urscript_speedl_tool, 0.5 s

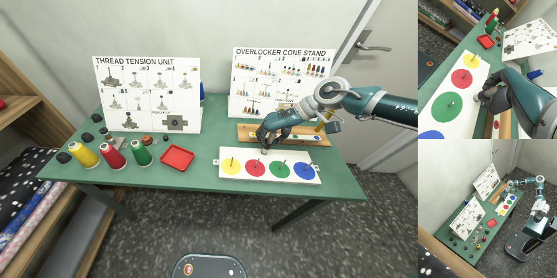R 212 410 339, 1 100 -2, -98 1 19, 20, tips 12 29 123, 23 63 125, 6 65 125, -10 43 56, -22 42 51. Base. Head 3 49. Camera 493, 0 75 66, 100 0 0

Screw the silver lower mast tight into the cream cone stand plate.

speedl(in_tool([-0.001, 0.004, -0.002, 0.00, 0.01, 0.87]), a=5)
rq_move(200)
set_thumb([-0.007, -0.028, 0.007])
set_index([0.001, 0.012, 0.003])
set_middle([0.000, 0.011, 0.003])
set_ring([0.000, 0.000, 0.000])
set_little([0.000, 0.000, 0.000])
set_base([0.000, 0.000, 0.000])
set_head([0.00, 0.00])
